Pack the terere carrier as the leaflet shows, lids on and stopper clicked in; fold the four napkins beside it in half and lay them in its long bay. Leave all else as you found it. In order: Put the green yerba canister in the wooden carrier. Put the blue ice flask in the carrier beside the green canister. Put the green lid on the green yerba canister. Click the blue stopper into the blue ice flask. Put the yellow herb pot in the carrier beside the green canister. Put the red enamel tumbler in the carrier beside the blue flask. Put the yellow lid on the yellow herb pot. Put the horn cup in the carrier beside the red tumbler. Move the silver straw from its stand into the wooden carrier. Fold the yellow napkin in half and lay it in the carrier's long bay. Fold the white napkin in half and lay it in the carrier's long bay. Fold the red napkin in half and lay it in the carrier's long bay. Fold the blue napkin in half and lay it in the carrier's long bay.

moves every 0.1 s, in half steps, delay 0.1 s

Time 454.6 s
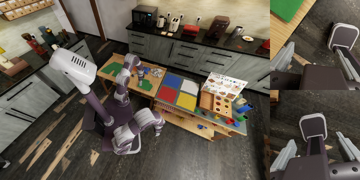C555 R539740310499600499508499400094e506622295 L507739449500600500508500400094e486626412

B526500519
B521500516
B517500512
B512500509
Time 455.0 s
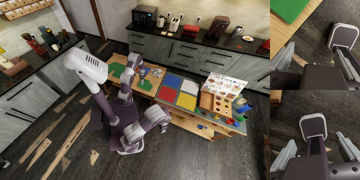C555 R550740316499600499513499401094e519622299 L511739452500600500514500401094e492626415

B507500505
hold
B502497502
B504493505
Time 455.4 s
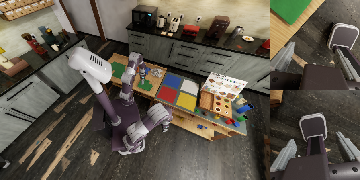C555 R552740317499600499514499401094e523622300 L512739453500600500515500401094e494626416

B508489508
B511485511
B514480514
B516476517
